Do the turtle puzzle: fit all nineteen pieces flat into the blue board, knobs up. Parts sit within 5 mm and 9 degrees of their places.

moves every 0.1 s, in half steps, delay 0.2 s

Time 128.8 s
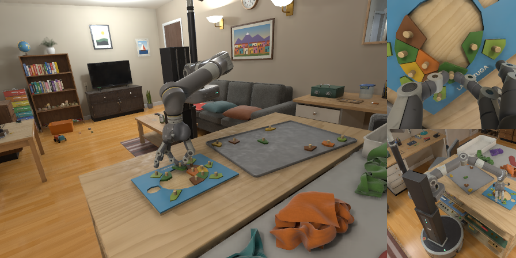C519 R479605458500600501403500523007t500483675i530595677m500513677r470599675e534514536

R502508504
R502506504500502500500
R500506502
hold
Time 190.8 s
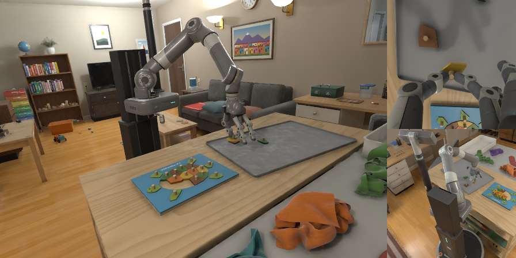C519 R540596503500600500556500417008t500483676i530597675m500514678r470599675e506469575

R405500411500526502500i500503499r500502499e499508440
R404500409500524502500e495508432
R404500409500524500500e490510429
R404498409498524500500e488512427
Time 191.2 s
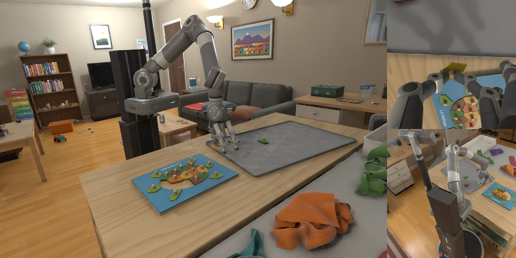C519 R519596483500600500539500408008t500483676i530601673m500514678r470601673e505469562

R406498409498524500500e486516425
R407500411500524500500e484520421
R405502411500524500500e480524419
R403502411498526500500e476528420
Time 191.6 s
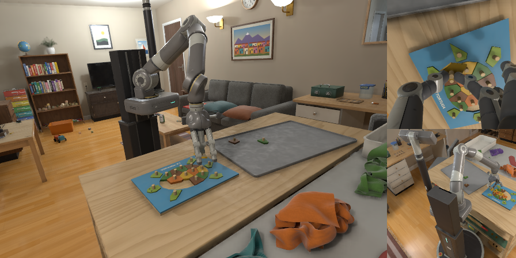C519 R498596463500600500522500402008t500483676i530602673m500514678r470602673e502472545

R407504413498524500500
R413508419498522500500
R428512432498518500500
R450518452498514500500t500505498i500499500m500493497
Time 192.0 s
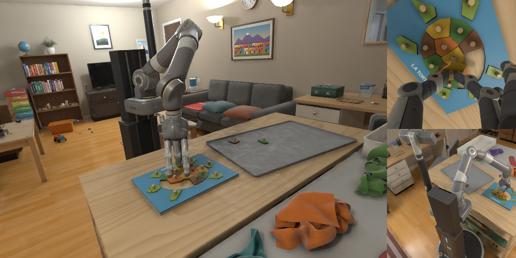C519 R477597444500600500503500400008t500483676i530602673m500514678r470602673e496478526

R472514474498508500500t500506498i500498501m500491497r500497501
R489506491t500507497i500496502m500490496r500495502
Rt500506498i500495502m500491497r500495502
R502500502t500504499i500497501m500494498r500499501
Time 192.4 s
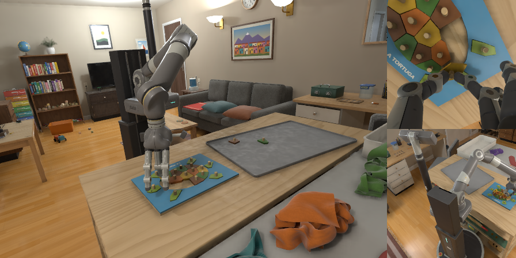C519 R464600432500600500492500400008t500483676i530601673m500514678r470601673e491484515

Ri500501499r500502499
Ri500504498r500504499
R500502500i500504498r500504498
R500512502500502500500
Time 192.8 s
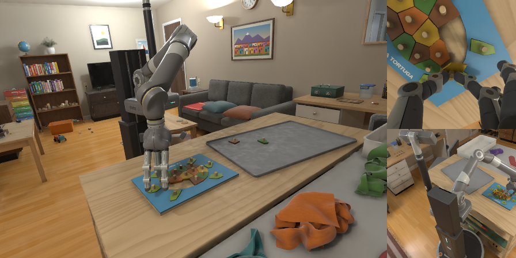C519 R464600432500600500492500400008t500483676i530597675m500514678r470598675e491484515

R500522502500504500500e510518495
R500522502
R502518500
R500514500
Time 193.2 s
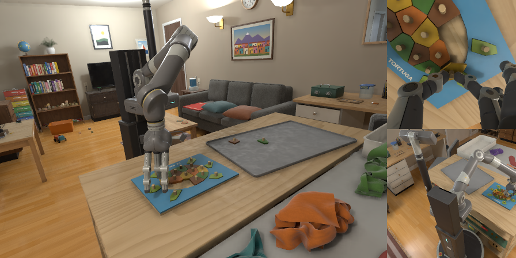C519 R464603432500600500490500400008t500483676i530601673m500514678r470602673e492486514

R500512500
R500510500
R498508500
R498506500
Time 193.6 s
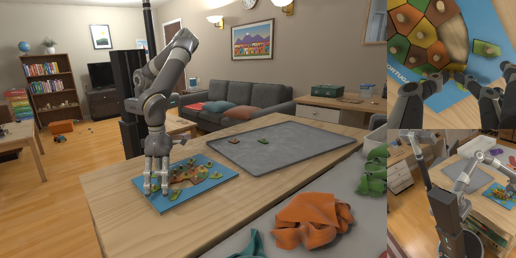C519 R464607432500600500490500400008t500483676i530601673m500514678r470602673e492488513

R500506500
hold
hold
Rt500503498m500495498
